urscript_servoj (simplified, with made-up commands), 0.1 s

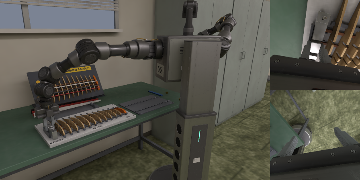R joints -49 140 30 110 -52 19 142, 493 -387 1029, 0 0 -100, 13 -99 0, 110. L joints 76 113 -128 56 -47 31 -113, -50 841 876, 0 0 -100, 41 -91 0, 24. Torso joints 772. Base. Camera -1100 656 1383, 92 -25 -29, -26 -96 0
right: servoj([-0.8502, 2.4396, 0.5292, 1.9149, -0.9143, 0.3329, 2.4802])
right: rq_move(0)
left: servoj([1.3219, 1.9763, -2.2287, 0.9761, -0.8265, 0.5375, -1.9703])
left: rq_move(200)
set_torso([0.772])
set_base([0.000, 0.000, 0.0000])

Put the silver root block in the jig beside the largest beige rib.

right: servoj([-0.8490, 2.4404, 0.5298, 1.9161, -0.9150, 0.3332, 2.4817])
left: servoj([1.3296, 1.9741, -2.2393, 0.9725, -0.8223, 0.5392, -1.9695])
left: rq_move(172)
set_base([0.000, 0.000, -0.0003])
